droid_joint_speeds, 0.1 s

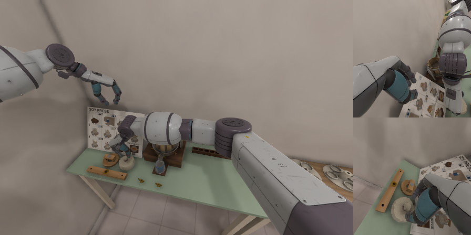R joints 86 -3 -96 78 69 -51 8, 574 369 111, -2 -11 -99, 24 97 -11, 26, tips 21 26 153, 22 90 155, 9 54 93. L joints 110 72 -90 96 111 -62 -31, 683 408 406, 1 0 -100, -62 78 0, 20, tips 22 -38 153, 33 -78 154, 9 -78 155. Torso joints 536. Base. Head 6 38. Camera 155 9 746, 78 8 -62, 11 -99 0

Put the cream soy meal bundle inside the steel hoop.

[0.00, 0.00, 0.00, 0.01, -0.01, 0.00, 0.01, 0.78, 0.000, 0.000, 0.000, 0.000, 0.000, 0.000, 0.000, 0.000, 0.000, 0.00, 0.00, 0.00, 0.01, 0.00, 0.00, 0.01, 0.83, 0.000, 0.000, 0.000, 0.000, 0.000, 0.000, 0.000, 0.000, 0.000, 0.000, 0.000, 0.000, 0.00, 0.00, 0.00]
